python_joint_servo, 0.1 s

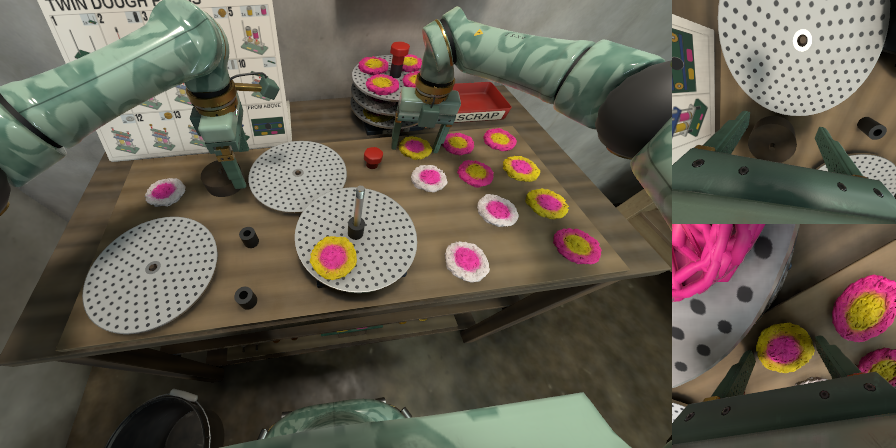R joints 103 28 -97 57 -118 99 13, 669 -250 27, 0 0 -100, -25 -97 0, 84. L joints 97 23 -78 78 121 -119 4, 609 129 70, 0 0 -100, -100 -1 0, 92. Torso joints 191. Base. Head -7 56. Camera 206 -9 430, 55 -7 -83, -12 -99 0
right.servo_j([1.803, 0.487, -1.688, 0.992, -2.055, 1.731, 0.222])
right.gripper.move(0.084)
left.servo_j([1.699, 0.410, -1.366, 1.354, 2.112, -2.078, 0.064])
left.gripper.move(0.092)
torso.move(0.191)
base.move(0.000, 0.000, 0.000)
head.move(-0.121, 0.981)

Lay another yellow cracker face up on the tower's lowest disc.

right.servo_j([1.802, 0.491, -1.687, 0.999, -2.056, 1.727, 0.226])
